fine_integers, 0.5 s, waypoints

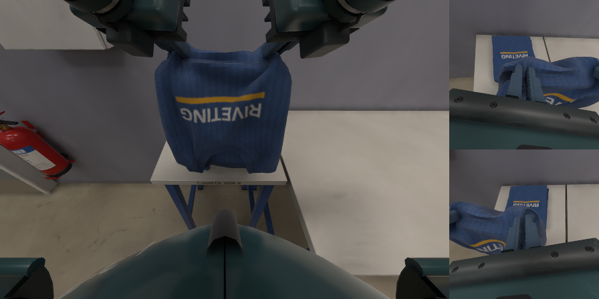R 404 -79 1226, 78 23 -58, 29 -96 0, 6. L 411 78 1224, 78 -23 -59, -28 -96 1, 8. Base. Head 0 46. Camera 111 1 1288, 70 0 -72, 0 -100 0
40409,-7917,122555,-26530,-3861,-13666,639,41086,7840,122444,26558,-3765,13572,825,0,0,0,8,7986

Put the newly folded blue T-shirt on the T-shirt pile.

40331,-7974,122603,-26511,-3871,-13685,555,41006,7785,122499,26550,-3782,13595,648,6218,4378,19,-9,7985
